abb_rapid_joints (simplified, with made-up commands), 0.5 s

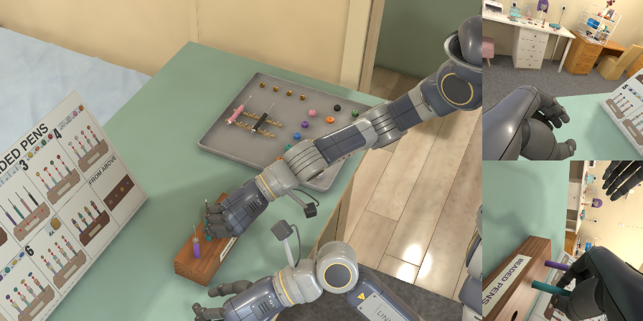R joints 39 37 -81 102 10 -47 -37, 560 -31 97, 80 -19 -57, 23 97 1, 0, tips 16 36 124, 16 57 126, 7 45 63, -10 43 56, -22 42 50. L joints 56 11 -71 121 -22 -70 100, 526 191 160, 73 -37 -57, -45 -89 0, 25, tips 15 -27 124, 21 -66 125, 4 -67 125, -12 -67 122, -27 -69 109. Torso joints 626. Base. Camera 393 808 1111, 9 -71 -70, -99 -12 0
T_ROB_R: MoveAbsJ [38.6,36.7,-81.1,101.6,10.2,-46.8,-36.8], v10, fine, tool0;
T_ROB_R: g_MoveTo 0.3;
T_ROB_R: Set_thumb [15.7,35.7,124.4];
T_ROB_R: Set_index [15.9,57.1,125.6];
T_ROB_R: Set_middle [6.7,44.9,62.6];
T_ROB_R: Set_ring [-9.9,43.2,55.9];
T_ROB_R: Set_little [-22.0,41.8,50.4];
T_ROB_L: MoveAbsJ [55.7,11.3,-70.7,120.6,-22.2,-70.4,99.8], v10, fine, tool0;
T_ROB_L: g_MoveTo 24.6;
T_ROB_L: Set_thumb [15.1,-27.0,124.3];
T_ROB_L: Set_index [20.9,-66.4,125.3];
T_ROB_L: Set_middle [4.1,-66.8,125.2];
T_ROB_L: Set_ring [-12.4,-67.0,121.7];
T_ROB_L: Set_little [-27.4,-69.1,109.2];
Set_torso [626.2];
Set_base [0.0,0.0,0.0];

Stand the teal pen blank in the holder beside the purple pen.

T_ROB_R: MoveAbsJ [40.2,33.9,-83.1,99.0,7.9,-42.8,-37.5], v50, fine, tool0;
T_ROB_R: Set_thumb [17.3,47.8,120.7];
T_ROB_R: Set_index [18.1,43.3,120.4];
T_ROB_R: Set_middle [6.6,45.1,63.2];
T_ROB_R: Set_ring [-10.0,43.4,55.9];
T_ROB_R: Set_little [-21.7,41.9,50.3];
T_ROB_L: g_MoveTo 25.0;
T_ROB_L: Set_thumb [15.1,-26.8,124.3];
T_ROB_L: Set_index [20.9,-67.0,125.5];
T_ROB_L: Set_middle [4.1,-66.7,124.8];
T_ROB_L: Set_ring [-12.4,-67.1,121.7];
T_ROB_L: Set_little [-27.3,-69.1,109.2];
Set_base [-0.2,-0.1,0.0];
